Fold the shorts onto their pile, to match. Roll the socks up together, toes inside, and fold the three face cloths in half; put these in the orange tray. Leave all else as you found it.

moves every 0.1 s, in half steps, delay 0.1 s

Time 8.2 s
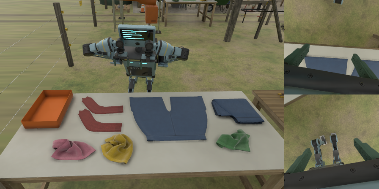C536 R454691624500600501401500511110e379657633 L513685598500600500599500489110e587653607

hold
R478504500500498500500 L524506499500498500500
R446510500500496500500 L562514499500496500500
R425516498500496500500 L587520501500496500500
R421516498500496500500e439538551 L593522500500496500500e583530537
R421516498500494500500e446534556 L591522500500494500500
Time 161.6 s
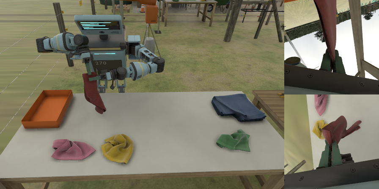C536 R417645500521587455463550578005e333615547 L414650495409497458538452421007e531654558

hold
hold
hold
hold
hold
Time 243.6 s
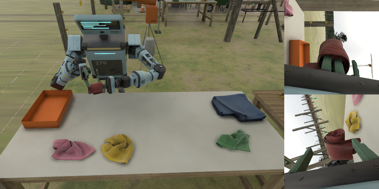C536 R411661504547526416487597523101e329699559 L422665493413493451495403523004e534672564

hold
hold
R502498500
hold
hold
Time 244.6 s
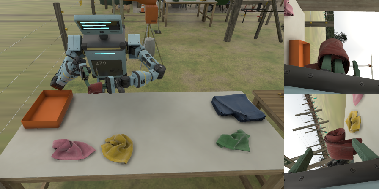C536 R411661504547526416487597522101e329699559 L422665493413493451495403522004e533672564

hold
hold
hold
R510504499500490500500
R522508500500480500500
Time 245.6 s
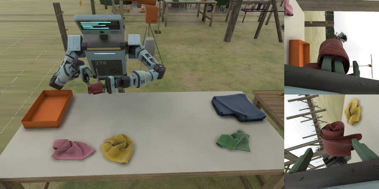C536 R418664503561526425484597520101e327699560 L422665493413493451495403522004e533672564

R524510470
R524510470
R524510470
R524510470
R524510470
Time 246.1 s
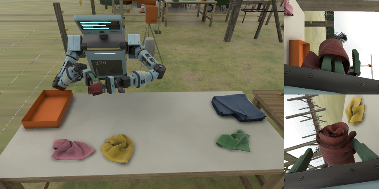C536 R425666494561526425484597520101e334699557 L422665493413493451495403522004e533672564

R524510470
R522510473
R513506483
R504502494
hold
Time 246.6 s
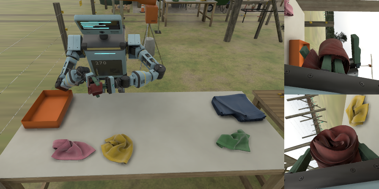C536 R431669487561526425484597520101e340699555 L422665493413493451495403522004e533672564

R500500502
hold
hold
R500500500500500500497
hold
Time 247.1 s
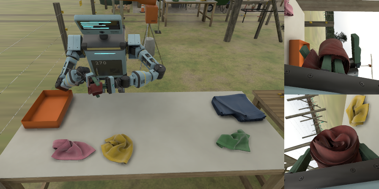C536 R431669487561526425484597520098e340699555 L422665493413493451495403522004e533672564

R500500500500500500497
hold
R500500500500500500497
hold
R500500500500500500497
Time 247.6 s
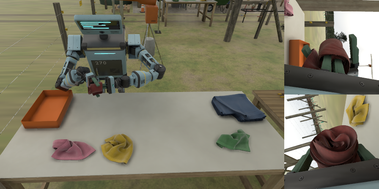C536 R431669487561526425484597520092e340699555 L422665493413493451495403522004e533672564

hold
R500500500500500500497
hold
R500500500500500500497
hold
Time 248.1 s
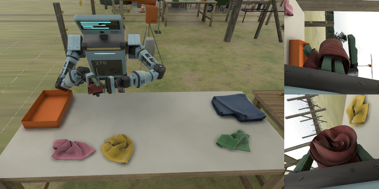C536 R431669487561526425484597520083e340699555 L422665493413493451495403522004e533672564

R500500500500500500497
hold
R500500500500500500497
hold
R500500500500500500497
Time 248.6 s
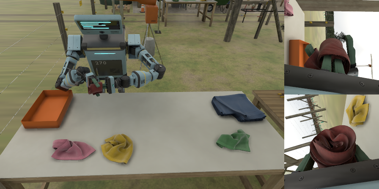C536 R431669487561526425484597520077e340699555 L422665493413493451495403522004e533672564

hold
R500500500500500500497
hold
R500500500500500500497
hold
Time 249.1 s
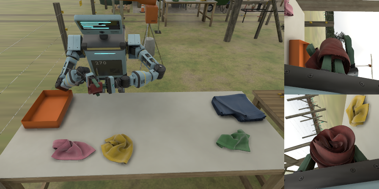C536 R431669487561526425484597520068e340699555 L422665493413493451495403522004e533672564

R500500500500500500497
hold
R500500500500500500497
hold
R500500500500500500497
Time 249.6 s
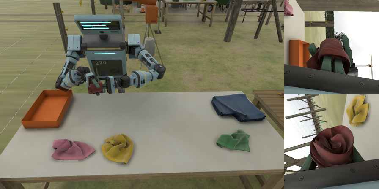C536 R431669487561526425484597520062e340699555 L422665493413493451495403522004e533672564

hold
R500500500500500500497
hold
R500500500500500500497
hold
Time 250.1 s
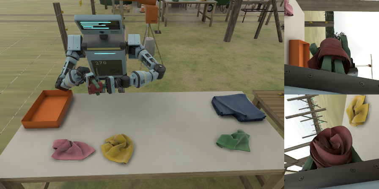C536 R431669487561525425484597520055e340699555 L422665493413493451495403522004e533672564

R500500500500500500497
hold
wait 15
L500500500500500500510
L500500500500500500505
hold
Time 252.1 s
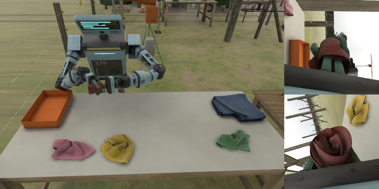C536 R431669487561525425484597519054e340699555 L422665493413493451495403522008e533672564

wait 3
R496498498
R492498495
R488498493
R487498491e484490497
R485498491e484490497
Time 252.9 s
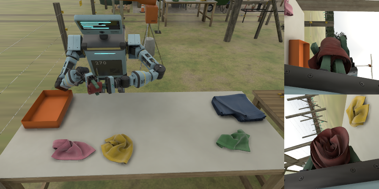C536 R429669486561525425484597520053e338699555 L421665493413493451495403522007e533672564

R485498491
R486498493
R488498493
R488498493500500500497
R488498493500500500496
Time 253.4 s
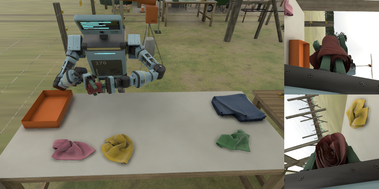C536 R426669485561526425484597520050e336698555 L422665493413493451495403522008e533672564

R492498495
R496500498500500500497
hold
hold
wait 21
R500500500500500500490
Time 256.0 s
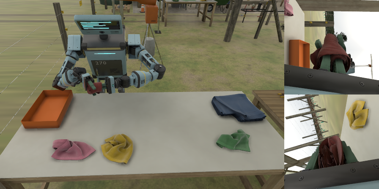C536 R425669484561526425484597520047e335697555 L422665493413493451495403522008e533672564

R500500500500500500490
R504500502502500500516
R506500504
R508500505
hold
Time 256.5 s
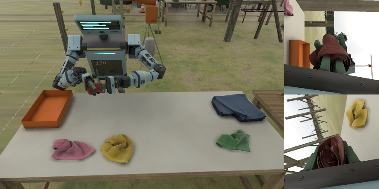C536 R426669484561526425484597520056e335697555 L422665493413493451495403522008e534672564

hold
hold
hold
hold
hold
hold
R498500500
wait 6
L500500500500500500505
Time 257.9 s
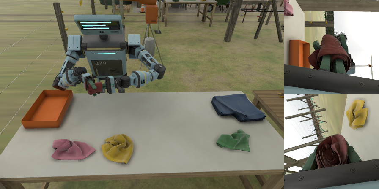C536 R426669485561526425484597520056e336698555 L422665493413493451495403522008e533672564

hold
hold
hold
L500500500500500500505
hold
hold
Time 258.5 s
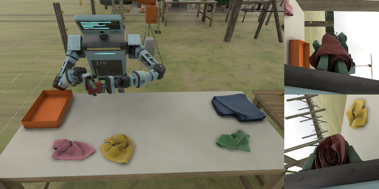C536 R426669485561526425484597520057e336698555 L422665493413493451495403522016e533672564

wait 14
L500500500500500500492
hold
hold
hold
hold
hold
hold
L500500500500500500506
hold
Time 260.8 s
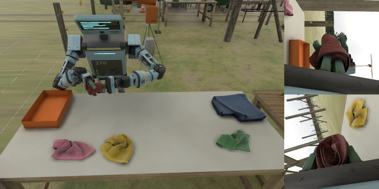C536 R426669485561526425484597520056e336698555 L422665493413493451495403522007e533672564

R500500500500500500492 L500500500500500500497
hold
R500500500500500500493
hold
R500500502500500500491
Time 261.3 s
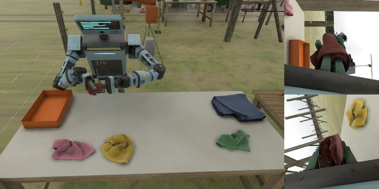C536 R426669485561526425484597520044e336698555 L422665493413493451495403522007e534672564

hold
R502500502
R504500502500500500490
hold
R506500504500498500490
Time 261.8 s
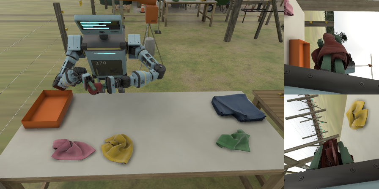C536 R425669484561526425484597520033e335698555 L422665494413493452495403522006e534672565

R506500504500498500490
R508498507500498500490 L494500498
R508498507500498500490
R508498507500498500490
R508498507500498498490
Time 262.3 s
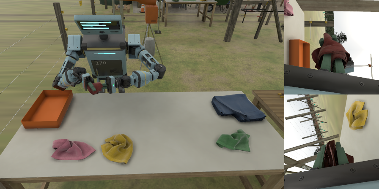C536 R425669484561526425483597520023e335697555 L423665494413493451496403522006e534672565

R508498507500498498490
R508498507500500500490
R508498507500500500490
R510498507500498500490
R510498507500498500491
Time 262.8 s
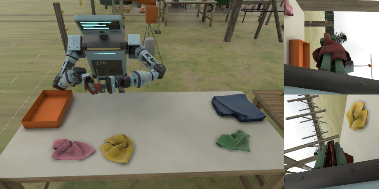C536 R425669484560526425483597520018e335698555 L423665494413493451496403522007e534672565

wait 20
L492500497500500500504
hold
hold
hold
hold
hold
hold
hold
hold
R504498504
R500498500
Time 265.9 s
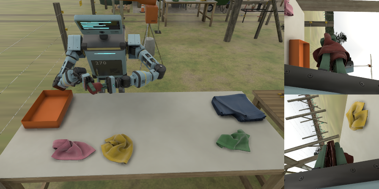C536 R425669484560526425483597520018e335698555 L423665494413493451496403522010e534672565

R496498498
R492496497
R490496495
R490496493
R488498493
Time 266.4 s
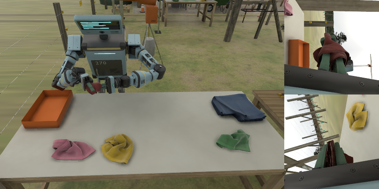C536 R423669483561526425483597520017e333697556 L422665493413493451496403522010e533672564

R484498493
R485498491
R485498491
R486498493
R490498495
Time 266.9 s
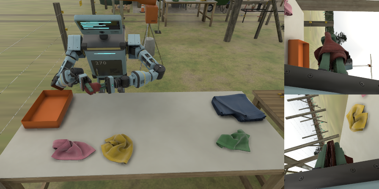C536 R421668482561526425483597520017e332697556 L421665493413493451496403522011e533672564

hold
L506502500
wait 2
R490498493
R485498491
R483498491
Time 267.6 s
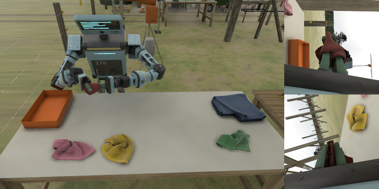C536 R420668481561526425483597520017e331696556 L421665493413493452496403522011e533672564

R486498493
R488498493e484490501
R488500495
R488500495
R486500493
